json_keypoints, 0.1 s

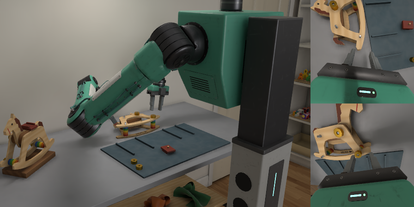R 587 -125 111, -4 17 -98, -4 -98 -17, 45. L 594 137 109, -16 -51 -85, -95 31 -1, 45. Base. Camera -684 951 673, 73 -61 -31, -64 -77 2
{"right": {"points": [591.9, -144.9, 229.5, 587.8, -92.6, 116.8, 585.3, -156.5, 105.9]}, "left": {"points": [613.1, 198.7, 210.1, 563.1, 147.7, 108.3, 625.2, 127.3, 109.0]}, "base": [0.0, 0.0, 0.000]}

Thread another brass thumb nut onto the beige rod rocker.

{"right": {"points": [596.5, -166.9, 226.1, 576.7, -106.7, 119.1, 601.4, -164.2, 101.9]}, "left": {"points": [562.6, 205.0, 224.7, 520.2, 161.6, 117.6, 571.1, 142.3, 119.1]}, "base": [0.1, 0.2, 0.000]}
